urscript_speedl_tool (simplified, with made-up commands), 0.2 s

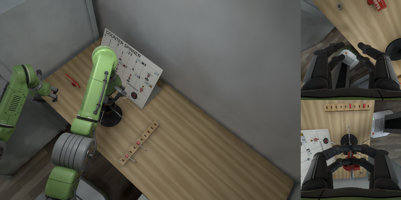R -103 797 379, 2 100 -10, -66 -6 -75, 0, tips 19 -7 130, 18 7 130, -18 7 130, -18 -7 130. L -446 952 444, -1 100 9, 99 0 12, 31, tips 18 24 147, 18 -23 147, -18 -24 147, -18 24 147. Base. Camera 1938, 7 90 43, 100 -8 0

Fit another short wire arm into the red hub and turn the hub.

right: speedl(in_tool([-0.030, 0.002, 0.016, -0.05, -0.02, 0.00]), a=5)
right: rq_move(255)
right: set_thumb([0.000, 0.000, 0.000])
right: set_index([0.000, 0.000, 0.000])
right: set_middle([0.000, 0.000, 0.000])
right: set_ring([0.000, 0.000, 0.000])
left: speedl(in_tool([0.000, 0.000, 0.000, 0.00, 0.00, 0.00]), a=5)
left: rq_move(191)
left: set_thumb([0.000, 0.000, 0.000])
left: set_index([0.000, 0.000, 0.000])
left: set_middle([0.000, 0.000, 0.000])
left: set_ring([0.000, 0.000, 0.000])
set_base([0.000, 0.000, 0.00])
